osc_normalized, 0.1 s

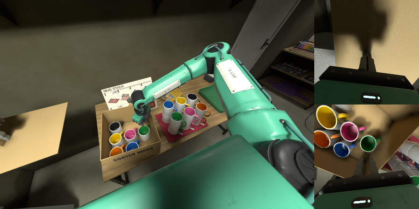R 482 -80 234, 1 0 -100, 62 -79 0, 17. L 557 514 358, -1 0 -100, 2 -100 0, 2. Base. Head -22 48. Camera 129 -27 796, 62 -25 -74, -37 -93 0

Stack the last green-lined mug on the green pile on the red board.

[-0.016, 0.027, -0.070, -0.002, 0.000, 0.120, 0.69, 0.000, 0.000, 0.000, 0.000, 0.000, 0.000, 1.00, 0.000, 0.000, 0.000, 0.000, 0.000]
